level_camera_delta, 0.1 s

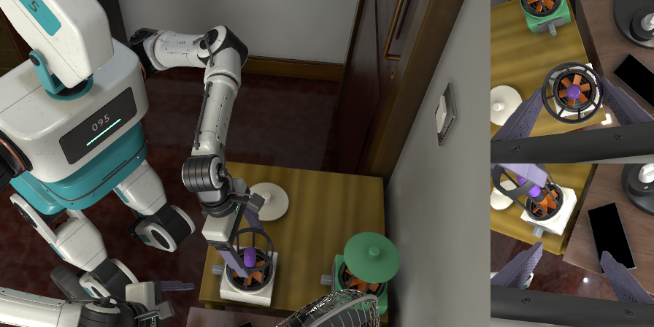R -109 1033 368, 46 81 35, 11 35 -93, 100. L 17 991 493, 33 94 -10, -28 0 -96, 96. Base. Camera 1145, 0 81 59, 100 -1 0

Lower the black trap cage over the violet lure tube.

R500500500500500500500 L500502500500500500528 B500500500
